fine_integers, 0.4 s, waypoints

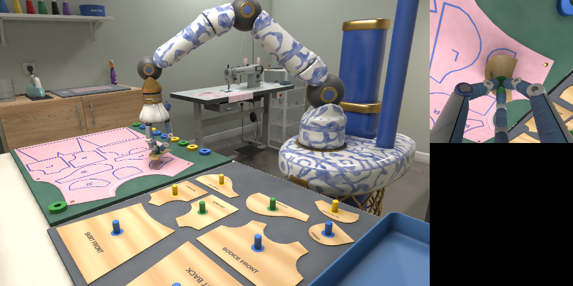R 469 -343 72, -1 -1 -100, -1 100 -1, 9, tips 0 -14 146, 11 6 146, -11 6 146. Base. Camera 908 480 386, -61 -73 -32, -76 65 -3
46940,-34332,7211,137,-31334,146,939,0,-1350,14572,1071,598,14579,-1080,593,14581,0,0,0

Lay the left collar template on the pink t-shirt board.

46719,-34532,4851,109,-31339,157,0,0,-850,14372,471,198,14279,-480,193,14281,0,-2,-1
